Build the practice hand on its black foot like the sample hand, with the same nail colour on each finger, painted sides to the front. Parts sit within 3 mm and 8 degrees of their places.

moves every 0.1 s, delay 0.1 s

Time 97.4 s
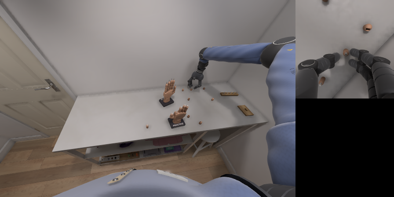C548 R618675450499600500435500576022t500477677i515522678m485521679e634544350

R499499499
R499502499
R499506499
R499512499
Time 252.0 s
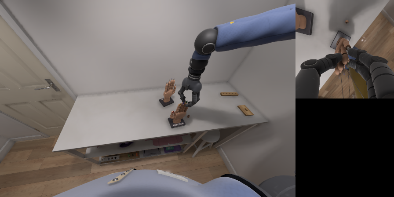C548 R561624355503599489565490425012t500483676i515516678m485518678e650497323

R498501499
R498501499
hold
hold
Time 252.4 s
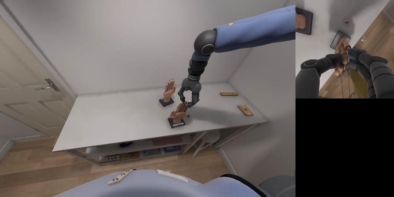C548 R561625355503599489565490425012t500483676i515516678m485518678e650497324

R499499499
hold
R499499499501500500500
R499500498504500501500
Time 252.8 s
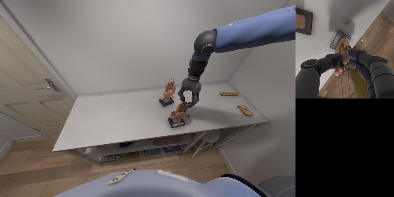C548 R561625355503599490565490424012t500483676i515516678m485518678e650498323

R499501497506500501500
R499501497504500501500
hold
R498500500
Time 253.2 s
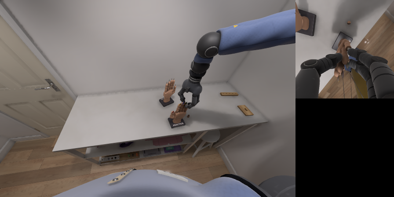C548 R561626355502600495565495424011t500483676i515516678m485518678e652499322

Rt500500501m500499500
Rt500500501
Rt500499500i500501500m500501500
Rt500498499i500503500m500502500
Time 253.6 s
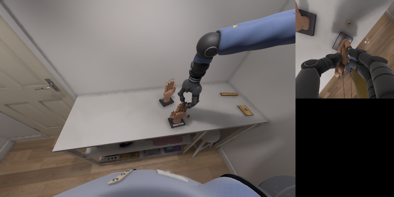C548 R561626355502600495565495424012t500482677i515516678m485518678e652499322

R499499498t500496499i500504500m500504500
Rt500496500i500505500m500504500
Rt500496500
hold
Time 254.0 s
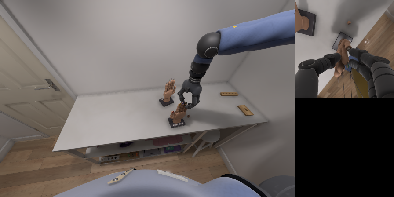C548 R561626355502600495565495424022t500477676i515521678m485522678e652499322

hold
Ri500501500
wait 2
R501490500500502500500t500498500i500501500m500501500e503495493
R504481501501506500500
R510473503501514499500
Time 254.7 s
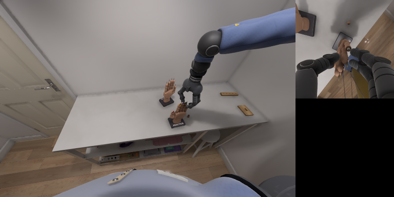C548 R562622355502600496562496421025t500475676i515523678m485523678e653496319

R517474505501523499500
R524492509502530499500e520507480
R529514512502536499500e521519486
R530534513502538500500e522530491
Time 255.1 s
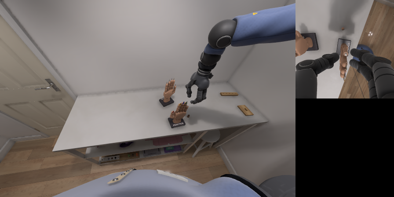C548 R573619360501600497522497402026t500475676i515523678m485523678e661499311

R530548512502538500500e520537495
R527556509502535499500e518539498
R523558507502529499500e514539501
R515559505502520499500e510538505
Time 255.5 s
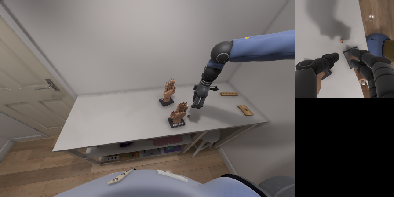C548 R585644365500600499469499405026t500475676i515523678m485523678e667515311

R509559502502512500500e504535508
R504551500502506500500e502529508
R500541499e498525510
R498528499e500521506
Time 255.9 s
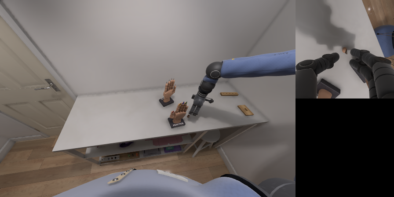C548 R588667366500600500458500409026t500475676i515523678m485523678e667527316

R498516498e504519500
R499506498e503512498
Re502505498
hold
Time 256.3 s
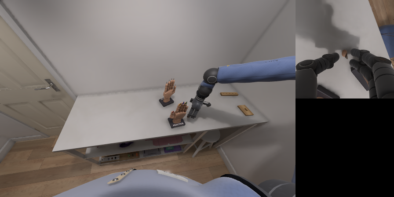C548 R588671365500600500458500409026t500475676i515523678m485523678e668531316

hold
R498502499e502508499
R498505499e504515498
R499511499e506522497
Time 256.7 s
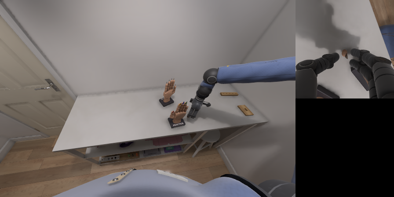C548 R588673365500600500458500409026t500475676i515523678m485523678e669534316

R499516499e506527497
R499518499e504528498
R499517499e502523499
R499511499
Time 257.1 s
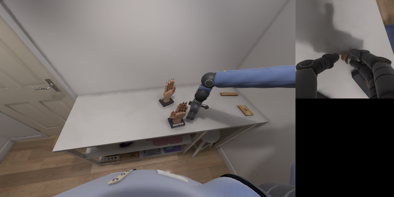C548 R588681366500600500458500409026t500475676i515523678m485523678e670544316

R499506499t500503500i500496500m500496500
Rt500504500i500495500m500495500
R499500499i500495500m500495500
R499499499t500504501i500496500m500496500
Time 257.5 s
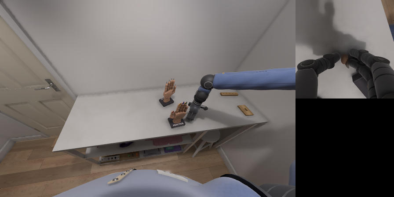C548 R588683366500600501458500409018t500478676i515519678m485519678e670546316

Rt500501501i500499500m500499500
Rt500501500i500498500m500498500
Rt500501500i500499500m500499500
Rt500503499m500498499
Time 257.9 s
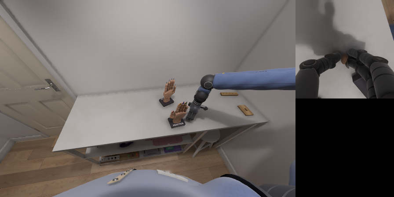C548 R588683366500600501458500409014t500480677i515517678m485517678e670546316

R499497499
R499492499i500499499
R498485499i500499500
R498471499
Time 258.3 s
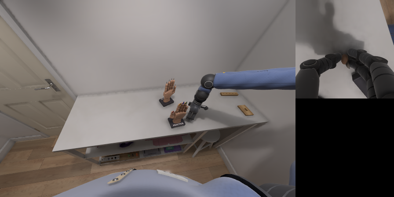C548 R588680365500600501458500409012t500481676i515516678m485517678e670545315

R499458500e503480492
R498446499e503473490
R497436499499498500500e505471487
R493430497498493499500e501469491
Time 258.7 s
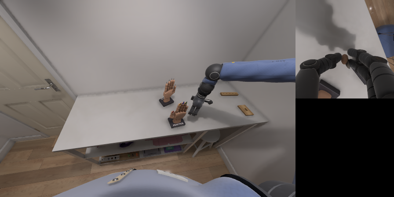C548 R587657365499600501459501409012t500482676i515516678m485517678e672533310

R489432496497486499500e495467497
R483434494495477499500e491465502
R479438491494470500500e485465507
R475449489493465500500e482469512
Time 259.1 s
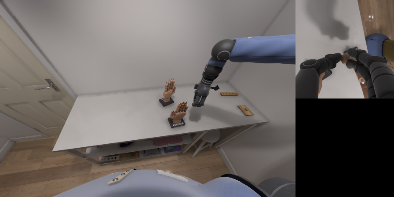C548 R581629363501600496491496401012t500482676i515516678m485517678e669517310

R474462489492463501500e479472516
R474477489492463502500e474464516
R475489490493465503500e471457513
R480495491494471503500e476471511
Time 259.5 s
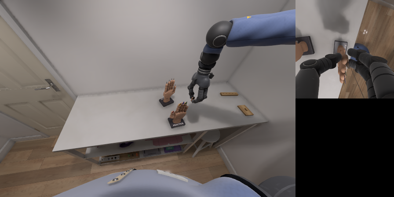C548 R571618358503599486544486411012t500482676i515516678m485517678e657501317

R485499493495480502500e487490510
R492504496497489502500e495502507
R497507498499495501500
hold
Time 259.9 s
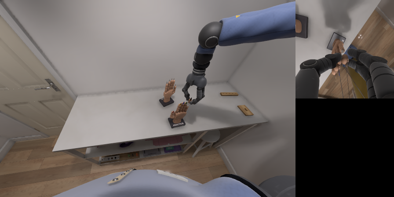C548 R567620356504598482562484423012t500482676i515516678m485517678e653498321

R498500498
hold
hold
R499504499504499501500
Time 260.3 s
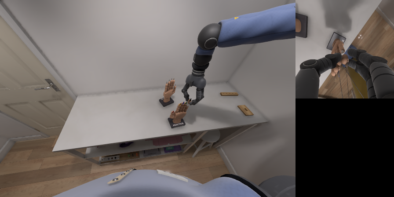C548 R567620356504598483562484423012t500482676i515516678m485517678e653498321

R499510499507498502500
R499512498506498501500
R499511499504499500500
R498507499502499500500
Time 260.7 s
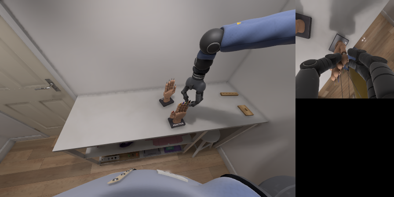C548 R567625356503600491564491424012t500482676i515516678m485517678e655502320

R498503499
R499501499
R500501498
R499501498
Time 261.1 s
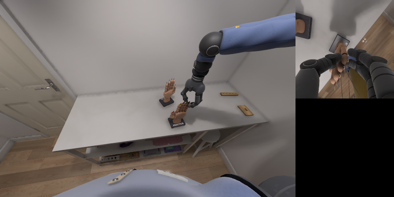C548 R567627356503600491565492424012t500482676i515516678m485517678e656503320

R499501499
R499501499
R498502499
hold
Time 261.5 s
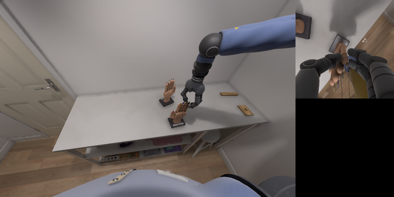C548 R567628356503600491565492424012t500482676i515516678m485517678e656504320

R499499499
hold
hold
R499500498504500501500
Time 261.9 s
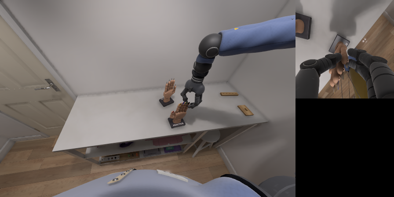C548 R567628356503600491565492424012t500482676i515516678m485517678e656504320

R498501497506500501500m500499500
R498501497504500501500
hold
R499500499t500500501
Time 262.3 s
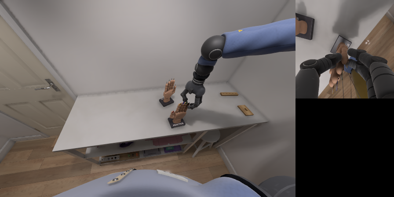C548 R567629356501600497565497424012t500482676i515516678m485517678e658505319

Rt500500501m500499500
Rt500500499
R499499499t500500499i500501500m500501500
Rt500498499i500503500m500503500
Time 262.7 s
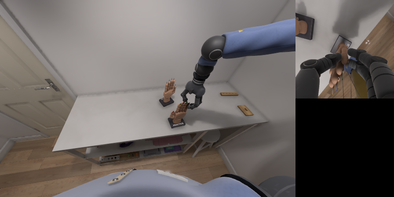C548 R567629356501600497565497424013t500481676i515516678m485517678e658505318

Rt500496500i500504500m500504500
Rt500496500i500505500m500504500
Ri500504500
Ri500503500
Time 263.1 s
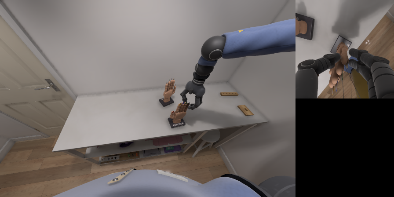C548 R567629356501600497565497424021t500477676i515521678m485522678e658505318

hold
Rt500499500
hold
hold
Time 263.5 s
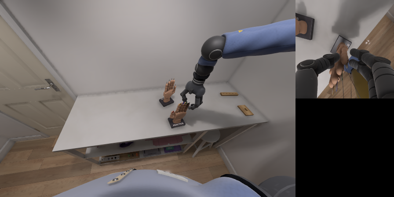C548 R567629356501600497565497424023t500476676i515522678m485522678e658505318

hold
R499489499t500498501i500502500m500503500e502493494
R498477499t500489501i500511500m500511500
R496461499t500487500i500513500m500513500
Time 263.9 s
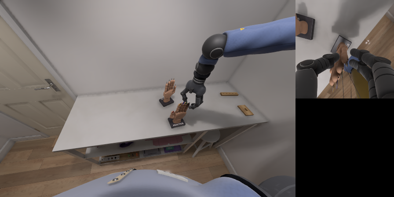C548 R567625356501600497565497424030t500473677i515525678m485526678e658502316

R492447500t500490500
R479441505501500500500e487467493
R464443509e474463504
R448456514e461468520
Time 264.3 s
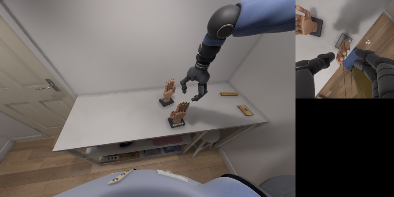C548 R561604357501600499565498424049t500463677i515535678m485535678e655492313

R437472517500500500500e452476532
R430486519e447484538
R432496518501500501500e448492537
R441500515e453497532
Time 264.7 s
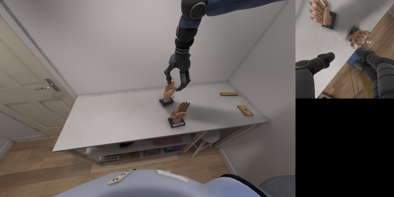C548 R531594366501600499565498424050t500463677i515535678m485536678e628478330

R453500511e464499524
R471503505501500501500
R485505502
R495504500501500501500
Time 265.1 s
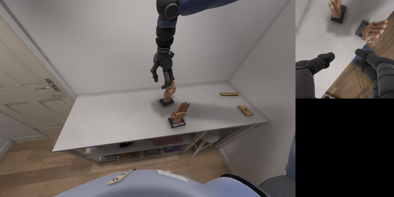C548 R517595369501600499565499424050t500463677i515535678m485536678e616478337

hold
R498499499
hold
hold
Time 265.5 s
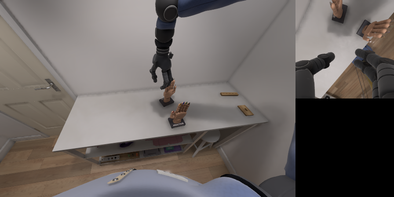C548 R516596369500600500565500424050t500463677i515535678m485536678e615478338

hold
hold
hold
hold
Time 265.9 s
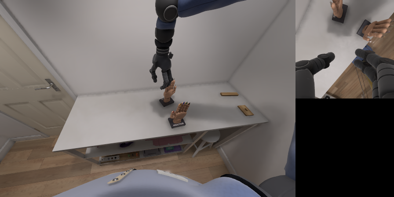C548 R516596369500600500565500424050t500463677i515535678m485536678e616478338

hold
hold
hold
hold
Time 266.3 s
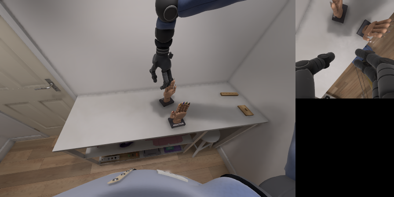C548 R516596369500600500565500424050t500463677i515535678m485536678e616478338

hold
hold
hold
hold
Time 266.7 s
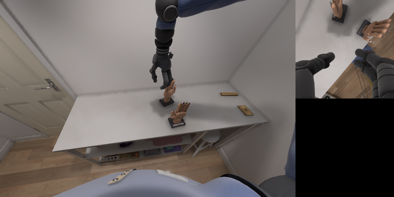C548 R516596369500600500565500424050t500463677i515535678m485536678e616478338

done
